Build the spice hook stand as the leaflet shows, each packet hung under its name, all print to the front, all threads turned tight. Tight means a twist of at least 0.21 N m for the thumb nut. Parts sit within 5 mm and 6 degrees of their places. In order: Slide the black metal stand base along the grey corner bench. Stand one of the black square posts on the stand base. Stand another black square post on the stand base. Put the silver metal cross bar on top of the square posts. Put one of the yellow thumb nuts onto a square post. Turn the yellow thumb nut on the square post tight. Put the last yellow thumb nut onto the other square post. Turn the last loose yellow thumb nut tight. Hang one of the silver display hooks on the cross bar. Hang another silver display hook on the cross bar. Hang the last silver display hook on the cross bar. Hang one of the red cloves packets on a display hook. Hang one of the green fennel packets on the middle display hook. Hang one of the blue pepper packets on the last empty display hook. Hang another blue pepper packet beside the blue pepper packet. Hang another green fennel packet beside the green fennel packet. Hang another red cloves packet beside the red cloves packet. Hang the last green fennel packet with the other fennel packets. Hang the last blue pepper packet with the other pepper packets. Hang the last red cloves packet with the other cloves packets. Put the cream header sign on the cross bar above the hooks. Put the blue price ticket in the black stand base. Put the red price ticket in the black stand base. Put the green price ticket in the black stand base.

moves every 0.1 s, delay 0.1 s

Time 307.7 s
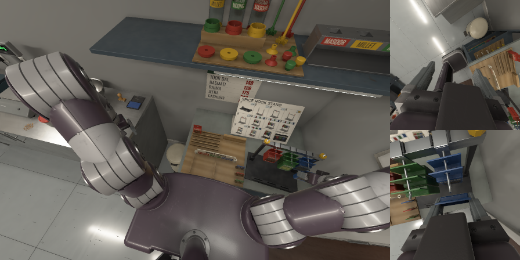C558 R647689299514588545595501468062e622572268 L418650332500600500581500559094e445540296

hold
hold
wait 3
R498499500
hold
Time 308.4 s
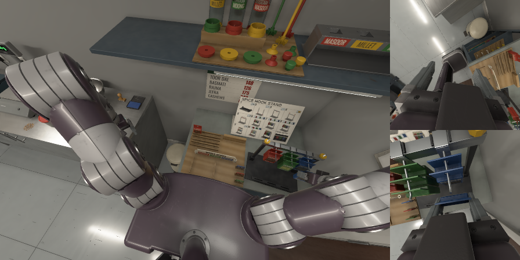C558 R647689299514588545595501468062e622572268 L418650332500600500581500559094e445540296

R498499500
hold
hold
R501498504500501499500
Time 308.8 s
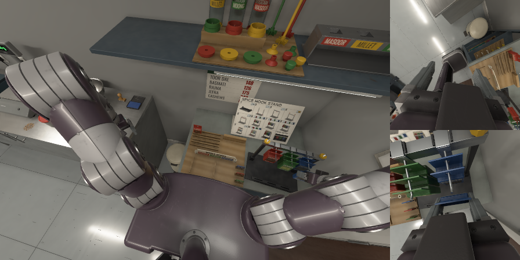C558 R647689299514588545595501468062e622572268 L418650332500600500581500559094e445540296

R502497508500501498500
R502498511
R503501512
R503503511
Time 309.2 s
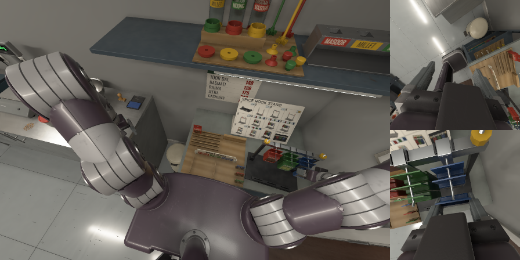C558 R648689303516588544595499468062e621571271 L418650332500600500581500559094e445540296

R504503510
hold
R500499501
hold
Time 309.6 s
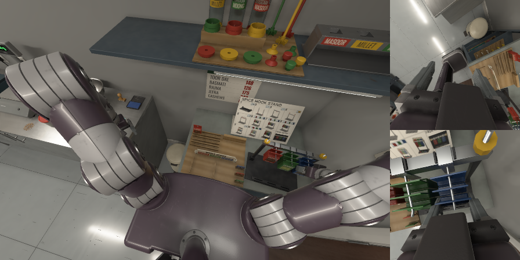C558 R649690306516588545595499468062e621573274 L418650332500600500581500559094e445540296

R499499499
R499499499500500500510
R499499499500500500508
hold
hold
